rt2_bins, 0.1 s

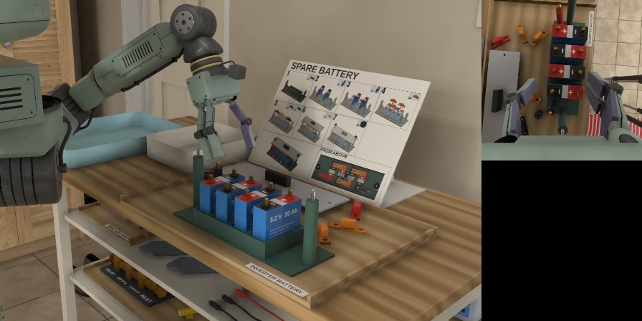R 597 -74 167, 3 -43 -90, -100 -6 0, 87. Base. Camera -85 -820 471, 65 69 -31, 73 -68 2

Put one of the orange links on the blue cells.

0 134 118 131 133 128 141 148 128 128 128
